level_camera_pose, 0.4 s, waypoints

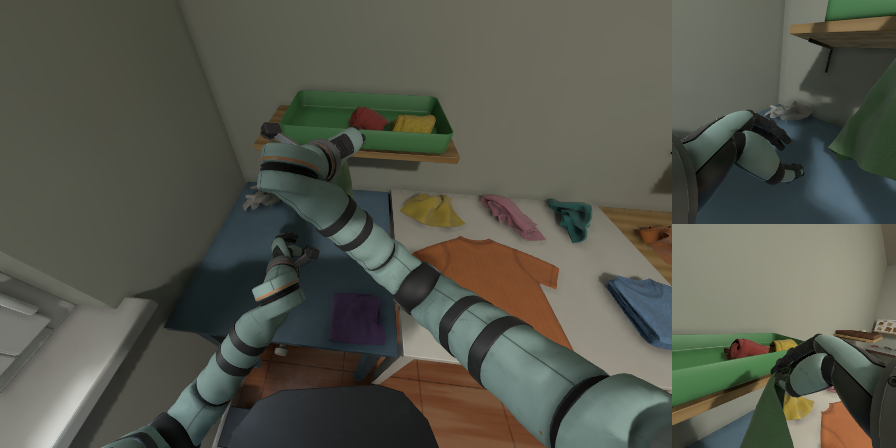R 20 246 418, 2 63 77, 86 -40 31, 0, tips 14 40 102, 20 45 105, 4 44 103. L -89 469 339, 44 63 64, 79 7 -61, 31, tips 13 -18 105, 18 -61 105, 4 -61 105. Base. Head -3 41. Camera 1353, 1 76 65, 100 -1 0
R505561354502563577586460531000t500500500i500500500m500500500 L478617335544563564579507439031t500500500i500500500m500500500 B500500500 E500500

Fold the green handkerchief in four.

R505562354502563577586459531000t501512494i497488494m500497499 L486618331544551574586500448031m500499500 B501500501
